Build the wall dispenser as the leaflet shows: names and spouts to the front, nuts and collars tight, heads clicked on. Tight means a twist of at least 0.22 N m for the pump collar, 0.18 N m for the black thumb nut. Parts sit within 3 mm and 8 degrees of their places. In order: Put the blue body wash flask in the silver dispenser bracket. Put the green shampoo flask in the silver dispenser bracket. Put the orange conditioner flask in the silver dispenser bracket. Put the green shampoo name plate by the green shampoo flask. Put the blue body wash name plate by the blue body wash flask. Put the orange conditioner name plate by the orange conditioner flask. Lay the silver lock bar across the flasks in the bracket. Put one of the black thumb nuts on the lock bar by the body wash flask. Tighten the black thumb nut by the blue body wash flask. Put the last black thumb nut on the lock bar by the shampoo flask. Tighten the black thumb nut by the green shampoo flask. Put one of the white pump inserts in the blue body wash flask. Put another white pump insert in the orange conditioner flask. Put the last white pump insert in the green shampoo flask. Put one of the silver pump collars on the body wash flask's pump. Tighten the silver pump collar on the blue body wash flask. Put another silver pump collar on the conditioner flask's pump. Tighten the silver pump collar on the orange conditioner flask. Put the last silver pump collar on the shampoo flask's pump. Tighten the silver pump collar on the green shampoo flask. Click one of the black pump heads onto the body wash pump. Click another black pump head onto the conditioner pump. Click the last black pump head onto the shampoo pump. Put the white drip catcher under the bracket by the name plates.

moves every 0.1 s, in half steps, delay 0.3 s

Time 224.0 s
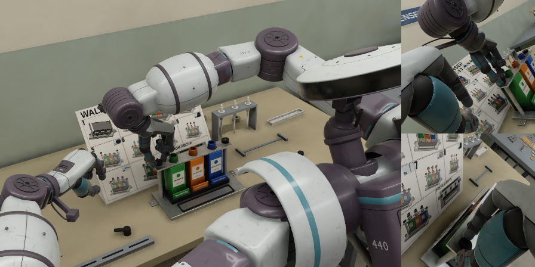C531 R468676511499600500574500567009t522537653i524577655m509556579e550605530 L435664465519581555474558423004t521459653i524424655m508446593e451633311

Rt499508498i501489497
R502500493497496499500t500503499i501495499
R501502491497494499500t500499500i501500500
R499502492497492499500i500501500e499496498
R500502494497490499500t499499500e501490497
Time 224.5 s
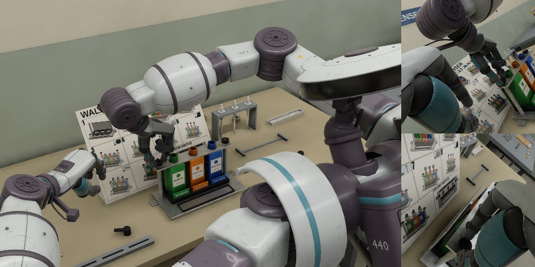C531 R468676511500600500574500567009t523537653i524577655m509556579e550605530 L435664465519581555474558423004t521459653i524424655m508446593e451633311

R501502497498464501500t499498500i499499499
R502502499498424501500t500498500i500499499
R503500501499402503500t500499500e558494544
R503498501499396503500e573508558
R501500502499396503500
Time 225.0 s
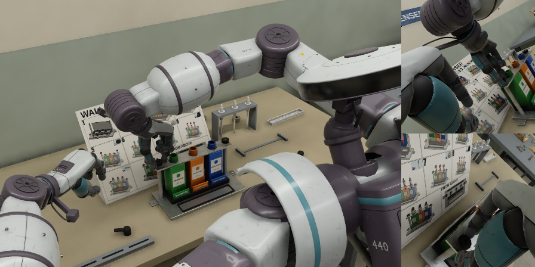C531 R469676510501600499550500586013t522535653i523581655m509556579e554602532 L435664465519581555474558423004t521459653i524424655m508446593e451633310

R499500503499396503500i501496499e590500556
R498498501499396503500
R500498500497396503500i501495499e600520556
R498500501495400504500e602528553
R499500503495404504500i501494499
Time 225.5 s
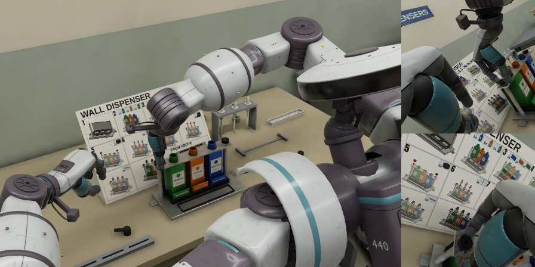C531 R469676511502600500457501590014t522535653i523582655m509556579e574603547 L435664465519581555474558423004t521459653i524424655m508446593e451633311

R498498501497410503500e574542536
R498500501496418501500
R497500499494424502500i500495499e539540519
R497500499494426502500
R498500501496430501500i500496499
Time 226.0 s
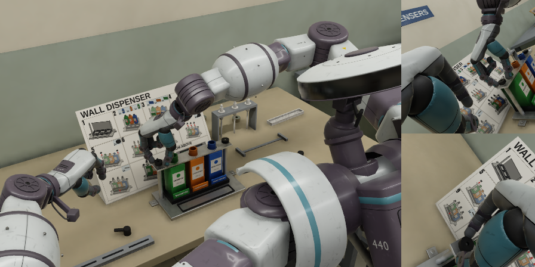C531 R468676511501600501403501525013t522535653i524581655m509556579e594611557 L435664465519581555474558423004t521459653i524424655m508446593e451633310

R498502501496430500500
R498500501496430500500i501497500
R498500501496430500500
R496500500496430500500i500499500
R497500499497452499500i500499500e462538491
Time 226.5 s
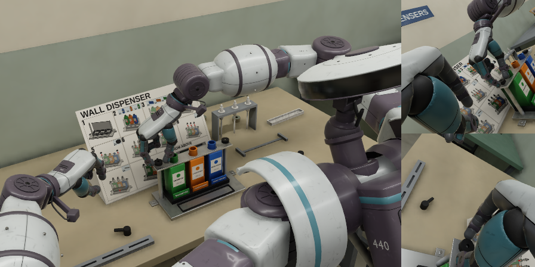C531 R468676511500600501409500459012t522535653i524578654m509556578e596624559 L435664465519581555474558423004t521459653i524424655m508446593e451633310

R497502499497480499500
Ri500501500
R500500500499500498500i500502500
R500500500t500502500
Rt498501500m500498511
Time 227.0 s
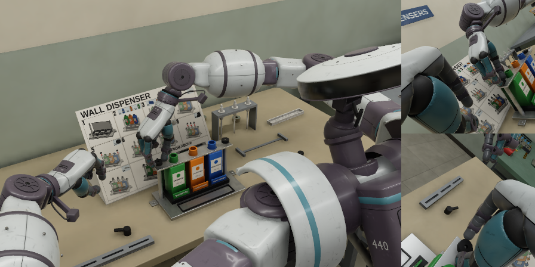C531 R467676511499600499428499430013t523533653i524577654m509556578e590634558 L435664465519581555474558423004t521459653i524424655m508446593e451633311

R499500503501504497500t499500500i500497500m500498514
R498500505501510497500t499500500
R500500504502530499500i500497500e517470504
R501502504502556499500t500502500i499500500
R504500500503570501500t500507499i500496499m500500499
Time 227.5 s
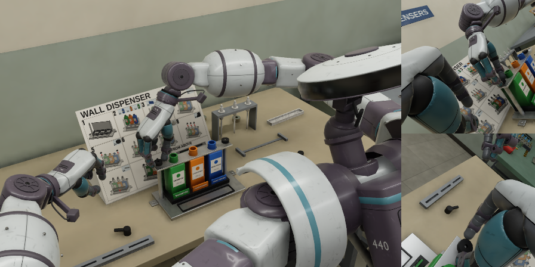C531 R467676511501600500426501433012t522533653i524577655m509554591e590633558 L435664465519581555474558423004t521459653i524424655m508446593e451633311

R504500500501572502500t500511498i501491498m500500496e532426501
R504500500501570502500t501511497i502489496
R503498501503568501500t502511497i502487496m500500496e503472497 Le500498500
R502498499503574501500m500500496e488534502
R504498500501582502500t502510498m500500496e471540498
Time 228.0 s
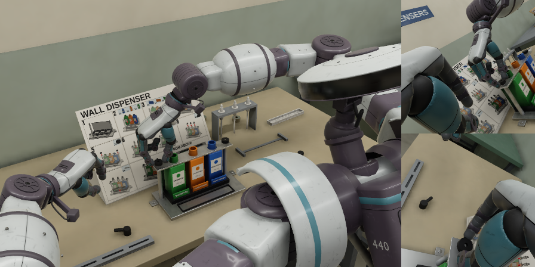C531 R468676512502600500400501492008t521537653i524578655m509554589e597616559 L435664465519581555474558423004t521459653i524424655m508446593e451633311

R504498499503586501500m500500496
R505498496504592500500i502488497m500500496
R504498494504600499500
R504498494504604499500m500500497e407470458
R502500495504604499500e397470449
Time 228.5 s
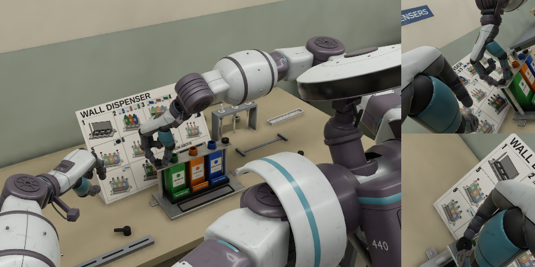C531 R468676512501600499418501557008t521538653i523578655m509554583e588619556 L435664465519581555474558423004t521459653i524424655m508446593e451633311

R502500493503604497500i502486496m500501498e399452438
R500500494503606497500e403464436
R500500494504606494500e407480435
R498500494502604495500e415476434
R495500493502604495500
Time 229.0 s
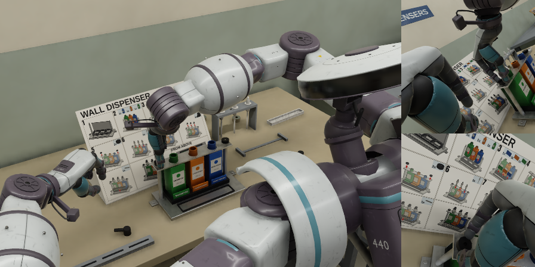C531 R469676512499600499501501600008t521538653i524578655m509555580e565611543 L435664465519581555474558423004t521459653i524424655m508446593e451633311

R496498495502592495500
R496500495502554495500
R499500496501518497500
R499500498t504508498i502487497m500501499
hold
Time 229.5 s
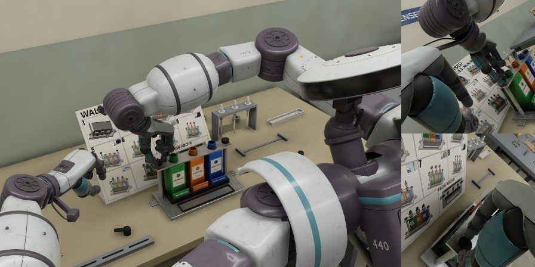C531 R468676511500600500574499568008t520538653i524578655m509555579e549604530 L435664465519581555474558423004t521459653i524424655m508446593e451633311

Rt502506499i501492498
R497502497498496501500t500502500i500498499m500499501
R495502498498494501500t499500500i500500499
R497500497500494500500t499499500i500500499
R499500498500480500500t500498500
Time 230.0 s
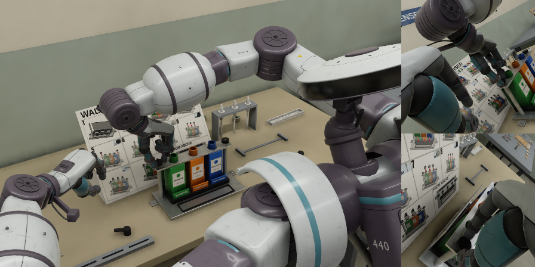C531 R468676511500600500574500568009t521538653i524579655m509556579e549604529 L435664465519581555474558423004t521459653i524424655m508446593e451633311

R502502499498444501500t500498500i500499500e529472515
R503500501498412501500t500497500i500500499e552480536
R504498500499398503500t500498500i500499500e568506555
R505500502499396503500e578522564
R501500504499396503500
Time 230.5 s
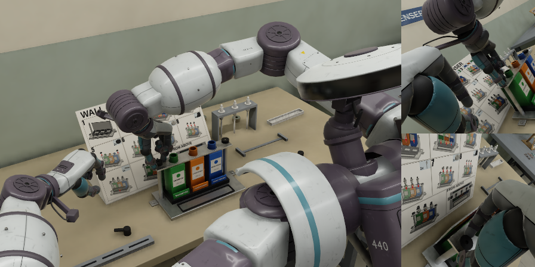C531 R468676511501600499542500591012t521536653i523582655m509555580e555601533 L435664465519581555474558423004t521459653i524424655m508446593e451633311

R499500503499396503500e593532565
R501498502497396503500
R501500504497398503500i501499499e603534557
R500500504497402503500i501498499
R499498503497406503500
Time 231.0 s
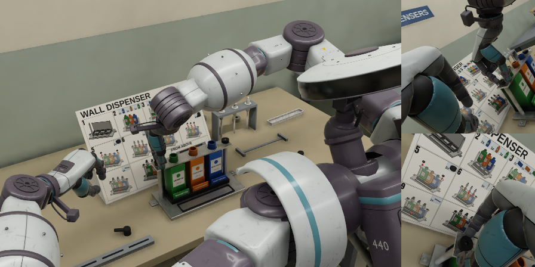C531 R469676511502600500448501586013t521535653i523582655m509555580e577607549 L435664465519581555474558423004t521459653i524424655m508446593e451633310

R497500503494414502500e568542532
R498500505494420502500
R497500503494424502500
R497500503496428501500i499500500e519544512
R496502501496430501500
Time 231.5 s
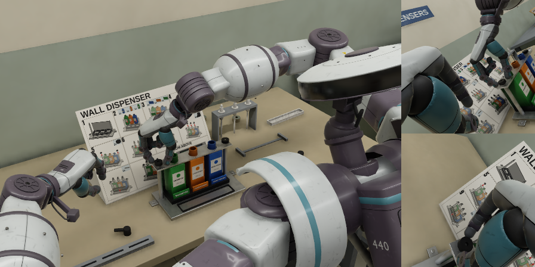C531 R468676511502600501402501518013t521535653i524581654m509555580e595616558 L435664465519581555474558423004t521459653i524424655m508446593e451633311

R496500501496430500500
R496502501496428500500i500501500m500499506e471580498
R496500500496424500500t501499500m500500507
R497502499496440500500m500500508
R497500499497470499500
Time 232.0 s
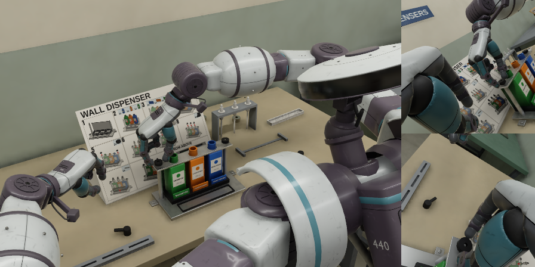C531 R467676512500600501415500447013t521535653i523582654m509554583e595630559 L435664465519581555474558423004t521459653i524424655m508446593e451633311

hold
Rm499500503
hold
Rm500500503
Rm500500502
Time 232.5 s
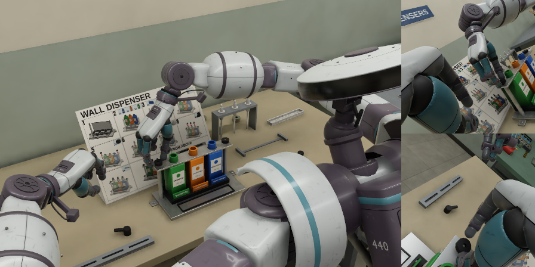C531 R467676511500600500428500431014t521534653i523582654m509554589e590638558 L435664465519581555474558423004t521459653i524424655m508446593e451633311

R501502502
Rm500500501
hold
hold
R500500500500504500500t500503500i500498500
R501498502500512500500t500504500i500496500
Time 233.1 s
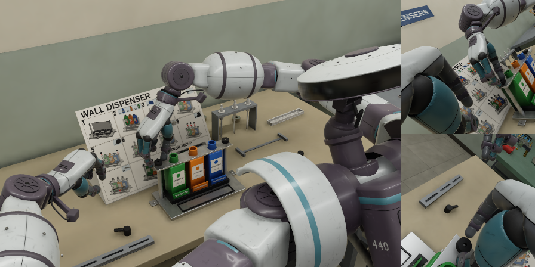C531 R467676512500600500428500431014t521534653i523582654m509554593e590638558 L435664465519581555474558423004t521459653i524424655m508446593e451633311

R503498501500534500500e524470508
R502500499502558499500t500504500i500496500
R504498499503570501500t500499500i500501500
R504498499501572502500t501504499i501496499m500500499
R504498499501572502500t502508498i502491498m500500496e513470501
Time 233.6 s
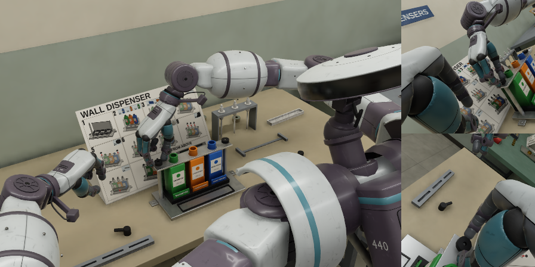C531 R467676512501600500413501451009t521537653i523579655m509554593e594632559 L435664465519581555474558423004t521459653i524424655m508446593e451633311

R503498501501572502500t502511497i502488497e500504500
R502498499501576502500i501489497m500500496
R504498499503580501500t502510498i501489497m500500496
R503500497503584501500m500500496
R502498495503592501500m500500496
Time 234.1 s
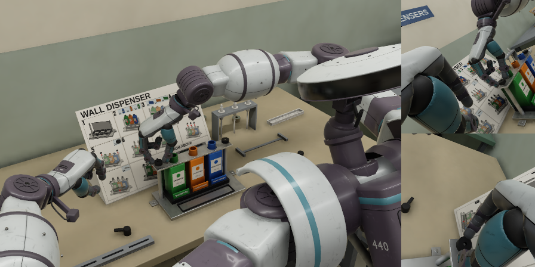C531 R468676512501600498401501516007t521539653i524578655m509554589e596626559 L435664465519581555474558423004t521459653i524424655m508446593e451633310

R502500495504600499500m500500496e414472466
R502500493503604497500e399468455
R499500492503604497500m500500496e396450445
R499502492503604497500e401414431
R498500494504604494500e403420424
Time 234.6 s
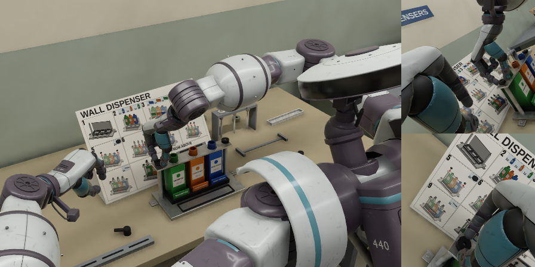C531 R469676512499600498449501586007t521539653i524578655m509554582e579620552 L435664465519581555474558423004t521459653i524424655m508446593e451633311

R496500495502604495500m500501498e410464432
R494502496502604495500e418502441
R494502496502604495500
R494502496502586495500
R495500498501544497500
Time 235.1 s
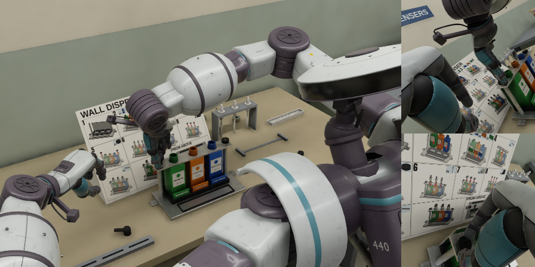C531 R469676511499600499542501591007t520539653i523578655m509555578e556608536 L435664465519581555474558423004t521459653i524424655m508446593e451633311

R497500499
R498502501499502498500
hold
R497500499
R497500499500498500500t502505499i501493498
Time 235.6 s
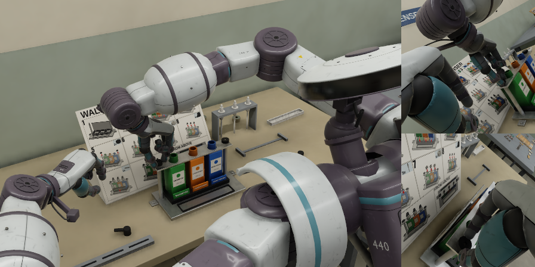C531 R468676511500600500574500567007t520540653i523579655m509555578e549605530 L435664465519581555474558423004t521459653i524424655m508446593e451633311

R498502501500496500500t500501500i500499500
R500502500500494500500t500499500i500501500
R500502500500492500500t500499500
R500502500500474500500t500499500e513486506
R502502499498436501500t500499500i500501500
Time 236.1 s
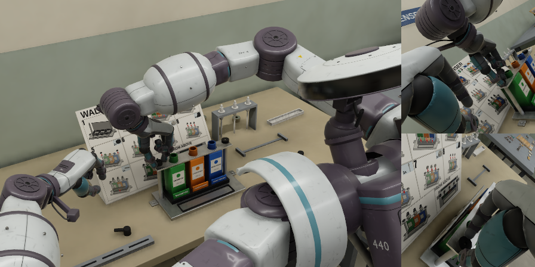C531 R468676511500600500572500570009t519539653i523581655m509555578e550605530 L435664465519581555474558423004t521459653i524424655m508446593e451633311

R504500500498408501500t501497500i500502500
R505498502501398502500e570502555
R503498503499396503500m500500502e581526566
R501500504499396503500t501498500i500499500m500499507
R501500504499398503500e595532564
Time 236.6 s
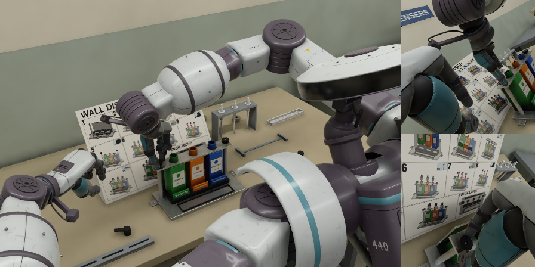C531 R469676511501600500519500598013t520536653i523583655m509555578e559602537 L435664465519581555474558423004t521459653i524424655m508446593e451633311

R501496502497396503500m500500507
R500498504497398503500m500500503
R500500504497402503500m500500503e592536544
R497500503497406503500m500500503
R497500503497414503500e562536528
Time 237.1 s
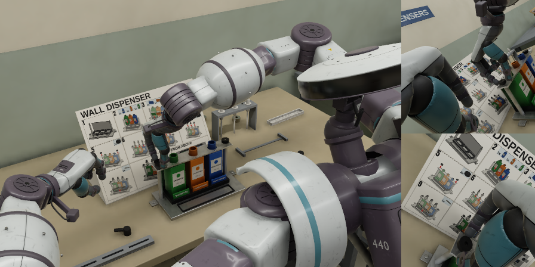C531 R469676511502600501430501572014t521534653i523582655m509555587e583610553 L435664465519581555474558423004t521459653i524424655m508446593e451633310

R497500503496422501500m500500503
R496500501496426501500m500500503
R496500501496428501500
R496500501496430500500m500500502
R496498501496430500500
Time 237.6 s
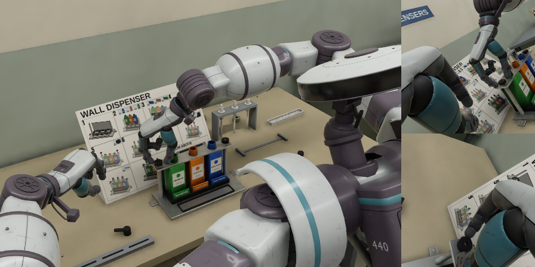C531 R468676512501600502400501495014t521534653i523582655m509554592e597618559 L435664465519581555474558423004t521459653i524424655m508446593e451633311

R496500501496426500500e473578497
R496502501496424500500
R497502499496446500500
R497500499497476499500
R499498498
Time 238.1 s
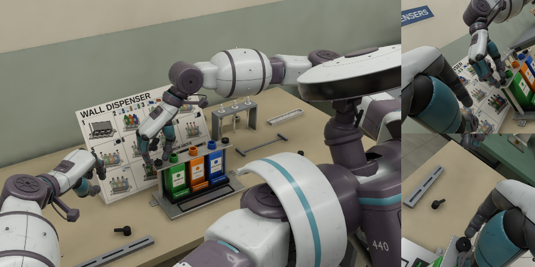C531 R467676512499600500424500435014t521534653i523582655m509554593e592635559 L435664465519581555474558423004t521459653i524424655m508446593e451633310

hold
hold
hold
R501502502500504500500t500501501i500497500
R501500502500512500500t501504501i501494500
